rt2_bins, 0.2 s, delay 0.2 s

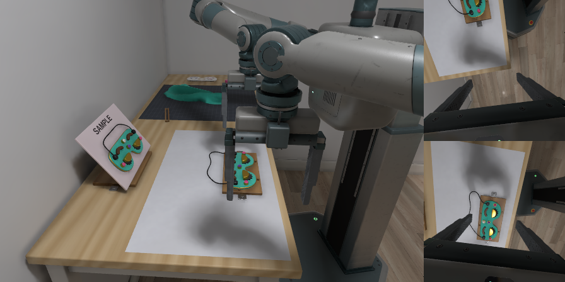R 393 36 150, 0 1 -100, -98 21 0, 128. L 457 424 183, 0 0 -100, -97 24 0, 128. Base. Camera 621 823 516, -13 -88 -47, -99 15 0

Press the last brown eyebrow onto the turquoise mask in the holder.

0 127 128 128 128 128 128 0 128 128 128 128 128 128 0 128 128 128
